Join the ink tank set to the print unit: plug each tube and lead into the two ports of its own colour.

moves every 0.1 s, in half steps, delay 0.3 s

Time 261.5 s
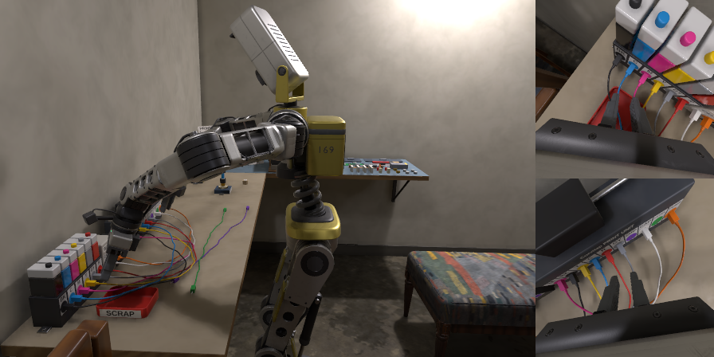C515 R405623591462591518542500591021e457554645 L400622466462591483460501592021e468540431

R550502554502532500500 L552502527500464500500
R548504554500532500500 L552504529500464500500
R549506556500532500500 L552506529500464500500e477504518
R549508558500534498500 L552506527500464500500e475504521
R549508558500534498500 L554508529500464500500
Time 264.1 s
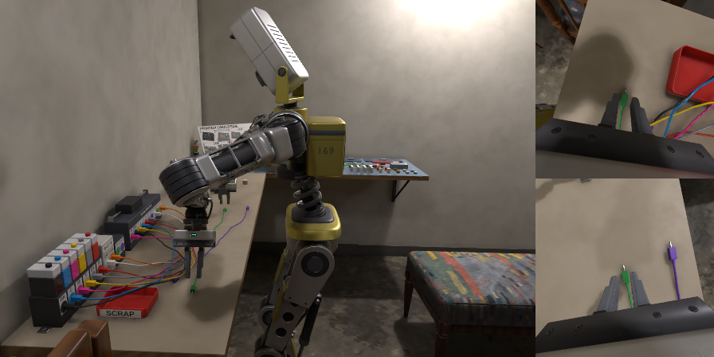C515 R452638651500591542600500500021e497554674 L448638487500591458400500500021e455556446

R500526500 L498526500
R500520500e489502496 L500520500
R500512500 L500512502
R500506498 L500506500
R500502500 L500502500
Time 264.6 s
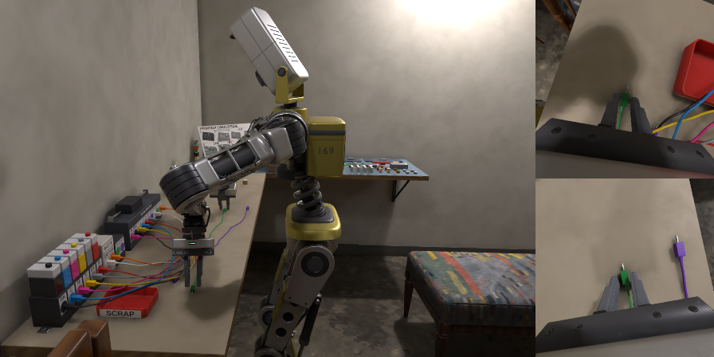C515 R452644651501591542600499499021e494556672 L448644487502591458400501496021e455560447

hold
R500500500500500500479 L500498500500500500479
R500500500
L500500500
hold
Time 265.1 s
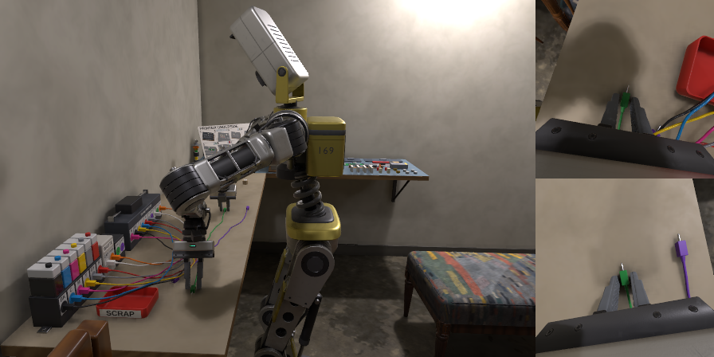C515 R452645651501591542600499499011e493556672 L448645487502591458400501497021e455560448

hold
hold
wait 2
R500490498 L500490502
R499476496500498500500 L499476504500502500500e496484499
R497456492500490500500 L497458507500510500500e493472497
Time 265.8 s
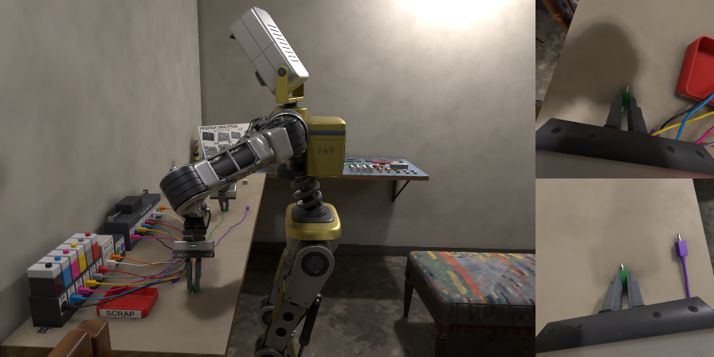C515 R452645651501591542600499499011e493556672 L448645487502591458400501497011e455560448

R498442490500480500500 L498442511500520500500
R497436484500472500500 L499436516498530500500
R498440480502468500500 L500440520498536500500
R499446474500466500500 L499446527500536500500
R499450470500466500500 L499450531500536500500
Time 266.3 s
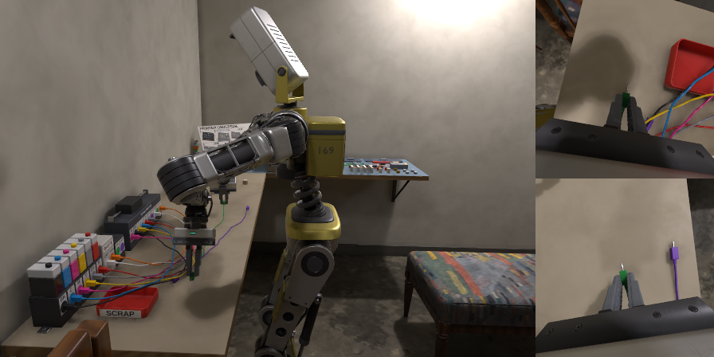C515 R452633648495591542599500514011e497551674 L448633490496591458401500511011e453553447

R498456468500466500500 L498456533500538500500
R496462464500464500500 L494462536500538500500
R493466463500464500500 L491466540500538500500
R489472461500466500500 L489472543500538500500
R484482458500466500500 L483480542500536500500
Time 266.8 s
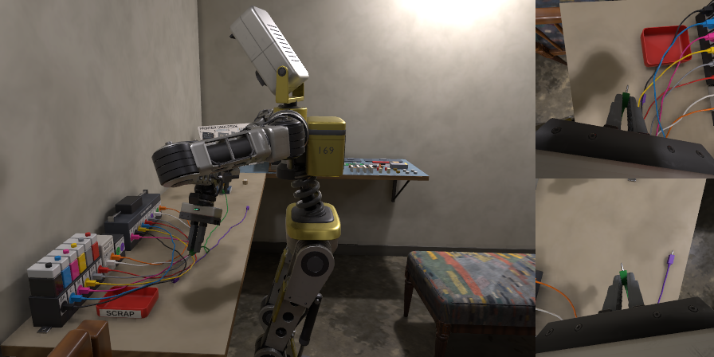C515 R451619640481591538589500546011e501548676 L447619499481591463411500546011e449547451

R479488459500466500500 L475488543500536500500
R471494461498466500500 L469494542500538500500
R465500464498466500500 L465500541502538500500
R458506469500466500500 L458506536502538500500
R452512472500466500500 L451512533500536500500
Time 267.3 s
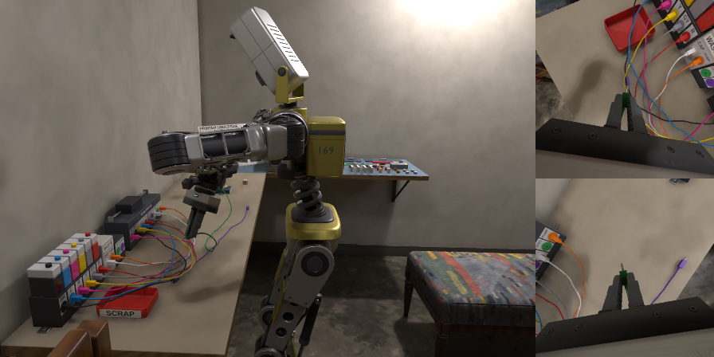C515 R446614629470591529569500572011e496548674 L441614510469591472433500575011e445543459

R447518475500466500500 L446518530500536500500e497492507
R444524480500466502500e472500489 L442524527500538502500e495496505
R438528485498466502500 L437526523500538502500
R433530488498466500500 L433530522502538500500
R429534488500466500500 L428534519502538500500
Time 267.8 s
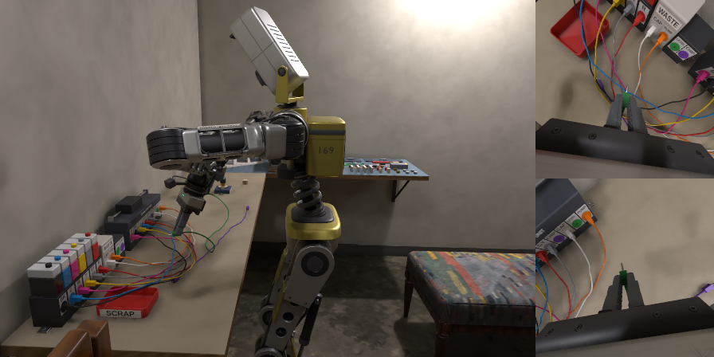C515 R431619621461590517539500592011e488549671 L426619520460591486467500595011e443541461

R423538491500466500500 L423538514500536500500
R416542497500470500500 L415544513500532500500
R411544500498476500500 L411546512500526500500
R419540500498486500500 L420540506500514500500
R435530501 L436530503
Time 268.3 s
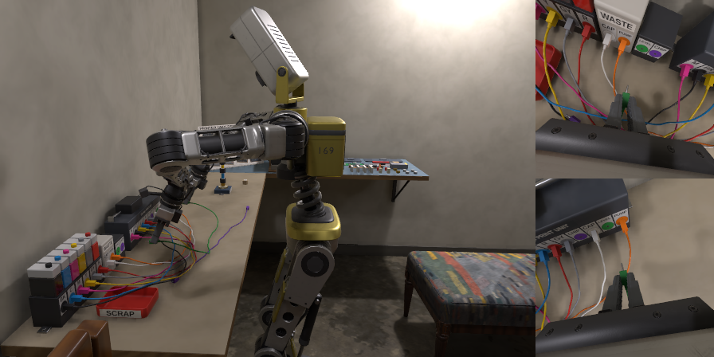C515 R409630618458591504509500600011e479552666 L404630525458591500500500600011e443544463

R456516502500500502500 L456516502502502502500
R472506503 L474506501
R488500500 L488500500500500500500
hold
L500500500
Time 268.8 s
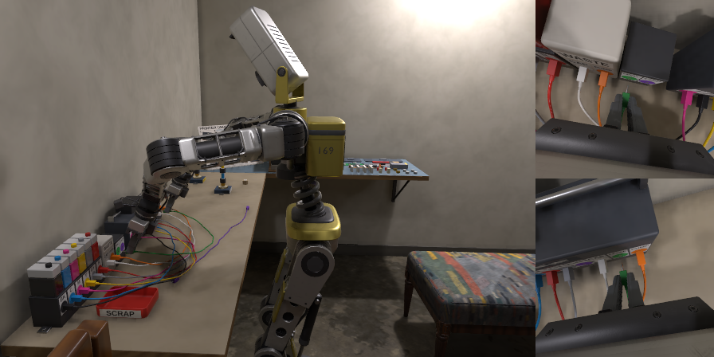C515 R395635619457590502505501600011e470556659 L390635525458591503505499600011e441548468

hold
R498500502 L500500500
R496500503502498498500 L498500500
R496500501 L496500501498500500500
R492500499 L492500499
R488500500 L488500500
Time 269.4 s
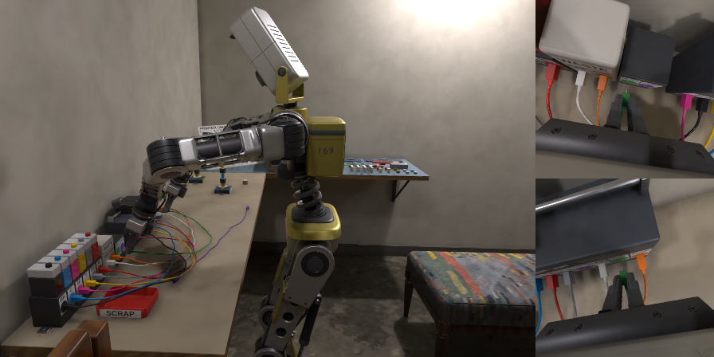C515 R395635619458591502504500600011e470556658 L390635525458591502505500600011e441548469

R482500501 L482500501
R478500502 L478500502
R474500503500500502500 L474500501500500502500
R470500501501500506500 L470500501501500504500
R466500502 L464500502501500508500
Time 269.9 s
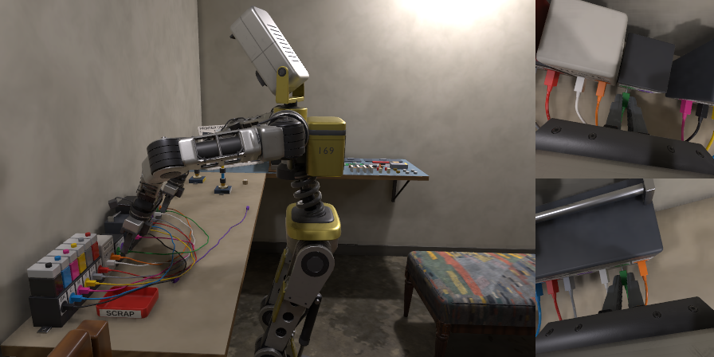C515 R391635619459591502504500600011e467556656 L387635525459591501505501600011e440549471

R466498502499500506500 L462500503
R460498503499500508500 L462500503501500508500
R456498504500500510500 L458500503502500510500
L456500502
hold
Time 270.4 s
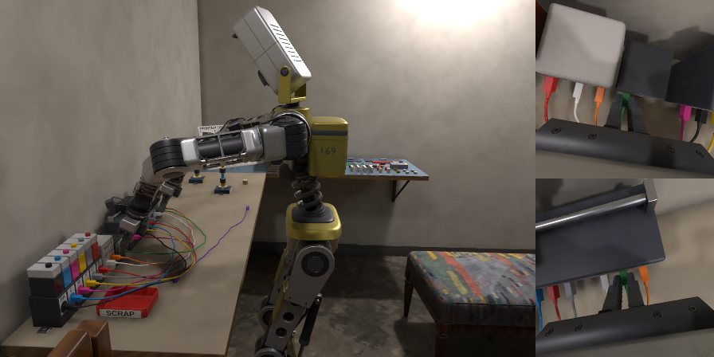C515 R390636619459591502505500600011e466557655 L385635525459591501505501600011e440550473

hold
R470500503499498508500 L470500501501500508500
R482500501501498504500 L482500501501500506500e500490498
R494500501500500502500 L494500501500500502500
R502500502500500500500 L504500499
R504500501 L504500499500498500500
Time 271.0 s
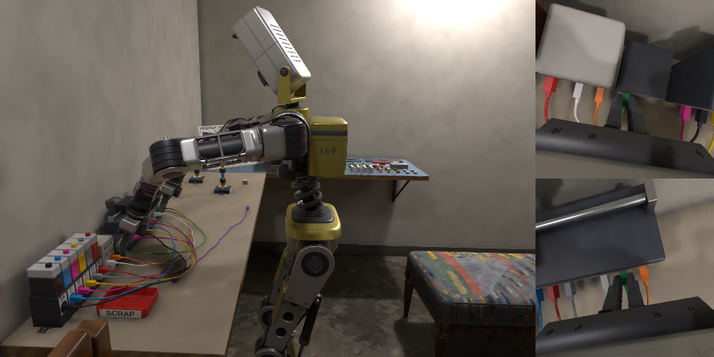C515 R390636619459591503505499600011e466557655 L385635525459591501505501600011e440549472

L504500499
hold
hold
R502500502500500500510 L502500500500500500510
R500498502 L500498500
R504490501 L504492499
